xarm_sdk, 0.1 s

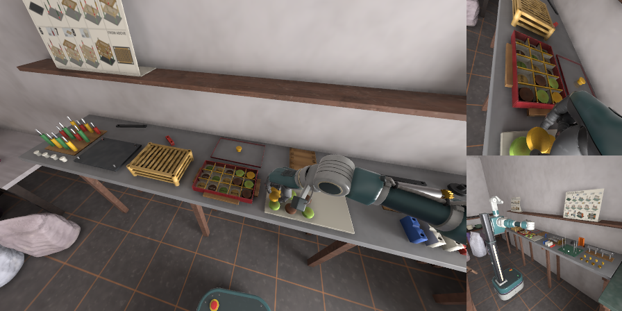R 427 -91 65, -1 0 -100, 62 78 0, 17, tips 15 24 124, 15 68 125, 7 44 65, -10 41 59, -21 41 53. Base. Head 9 46. Camera 132 8 543, 69 11 -72, 15 -99 0
arm.set_servo_cartesian([427.3, -90.7, 65.1, -179.7, -0.3, 141.5])
arm.set_gripper_position(153)
arm.move_thumb(14.8, 24.0, 124.1)
arm.move_index(15.4, 68.3, 125.2)
arm.move_middle(6.5, 44.5, 65.1)
arm.move_ring(-9.9, 41.1, 58.6)
arm.move_little(-21.5, 41.2, 52.8)
base.move(0.0, 0.0, 0.0)
head.move(8.5, 45.7)

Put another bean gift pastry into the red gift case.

arm.set_servo_cartesian([435.8, -38.9, 65.6, -179.7, -0.4, 143.0])
arm.set_gripper_position(20)
arm.move_thumb(15.9, 29.5, 123.1)
arm.move_index(16.2, 63.2, 124.2)
arm.move_middle(6.5, 44.6, 65.1)
arm.move_ring(-10.4, 40.7, 59.2)
arm.move_little(-20.6, 40.5, 53.2)
base.move(-0.1, 0.0, 0.0)
